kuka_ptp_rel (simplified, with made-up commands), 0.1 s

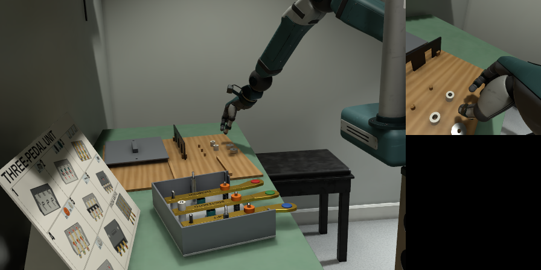R joints -33 54 87 -5 37, 626 403 851, -3 41 -91, 100 8 0, 17, tips 15 24 125, 16 69 125, 6 43 75. Torso joints 640. Base. Camera -911 671 1261, 96 -12 -27, -13 -99 -4

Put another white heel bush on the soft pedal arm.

PTP_REL {A1 -0.37, A2 1.12, A3 -1.58, A4 0.51, A5 -0.09}
GRIP(16.5)
